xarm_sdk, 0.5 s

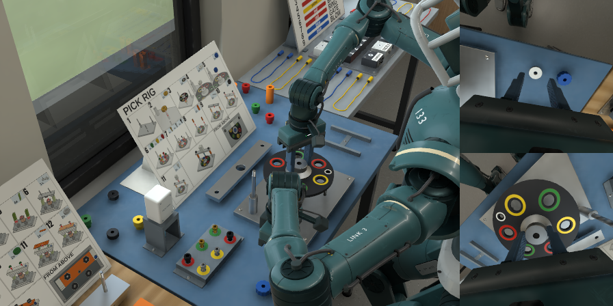R 382 39 922, 0 -1 -100, 43 90 -1, 42. L 306 276 855, 0 0 -100, 1 100 0, 47. Base. Camera -27 979 1780, 43 -65 -63, -84 -54 -1
right.set_servo_cartesian([381.7, 38.5, 921.5, -179.6, 0.3, 154.4])
right.set_gripper_position(321)
left.set_servo_cartesian([306.3, 276.0, 855.0, 179.8, 0.1, 179.2])
left.set_gripper_position(360)
base.move(0.0, 0.0, 0.0)

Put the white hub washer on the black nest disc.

right.set_servo_cartesian([382.8, 37.1, 909.5, -179.7, 0.3, 153.9])
right.set_gripper_position(209)
left.set_servo_cartesian([308.6, 274.6, 832.3, 180.0, -0.3, 179.2])
base.move(-0.2, -0.1, 0.0)
